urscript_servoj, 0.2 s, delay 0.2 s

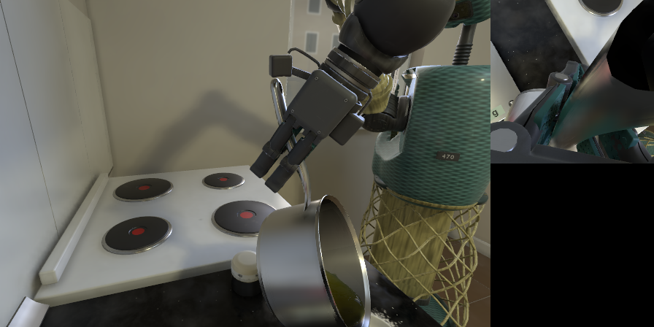R joints 136 15 21 75 120 79 -63, 891 -350 238, 1 -55 -83, -100 0 -1, 2. Torso joints 615. Camera 1214 -228 361, -85 -43 -31, -46 89 1
servoj([2.3672, 0.2572, 0.3705, 1.3121, 2.0933, 1.3875, -1.0999])
rq_move(250)
set_torso([0.615])

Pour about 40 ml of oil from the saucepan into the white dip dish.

servoj([2.3685, 0.2175, 0.3660, 1.3053, 2.0811, 1.4188, -1.0879])
rq_move(255)
